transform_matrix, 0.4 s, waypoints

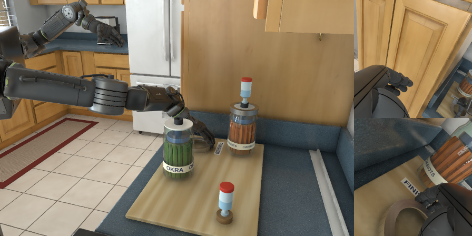R 686 -77 24, 6 0 -100, 88 -47 6, 81, tips 13 -15 101, 18 94 102, 3 94 103, -11 93 100, -24 91 84. L 436 250 360, 19 -78 -60, -94 -32 13, 81, tips 13 10 103, 18 -89 104, 3 -89 105, -11 -90 102, -24 -88 86. Base. Camera 322 -952 509, 29 88 -38, 95 -31 0
right matrix: 0.471 0.880 0.062 0.686 0.882 -0.472 -0.002 -0.077 0.027 0.055 -0.998 0.024; gripper: 0.081; thumb: 0.013 -0.015 0.101; index: 0.018 0.094 0.102; middle: 0.003 0.094 0.103; ring: -0.011 0.093 0.100; little: -0.024 0.091 0.084
left matrix: 0.298 -0.936 0.185 0.436 -0.537 -0.325 -0.778 0.250 0.789 0.132 -0.600 0.360; gripper: 0.081; thumb: 0.013 0.010 0.103; index: 0.018 -0.089 0.104; middle: 0.003 -0.089 0.105; ring: -0.011 -0.090 0.102; little: -0.024 -0.088 0.086
base: 0.000 0.000 0.000

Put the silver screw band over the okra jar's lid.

right matrix: 0.471 0.880 0.062 0.686 0.881 -0.472 -0.002 -0.077 0.027 0.055 -0.998 0.024; gripper: 0.077; thumb: 0.012 -0.009 0.103; index: 0.018 0.090 0.104; middle: 0.003 0.092 0.104; ring: -0.011 0.087 0.102; little: -0.024 0.086 0.087
left matrix: 0.297 -0.937 0.186 0.436 -0.538 -0.325 -0.778 0.250 0.789 0.131 -0.601 0.360
